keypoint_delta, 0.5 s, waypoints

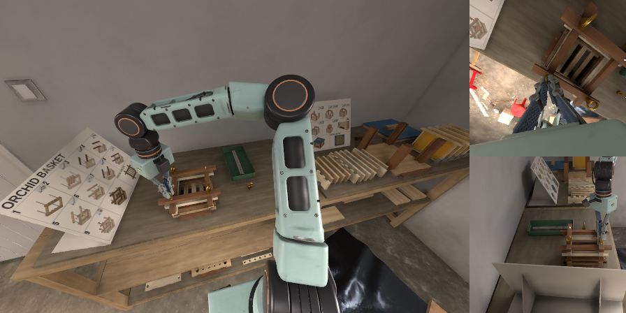R -240 456 350, 0 100 0, 50 0 86, 5. Base. Camera 629, 0 64 77, 100 0 0

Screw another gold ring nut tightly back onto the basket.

R503501503502500503497500495 B500500500
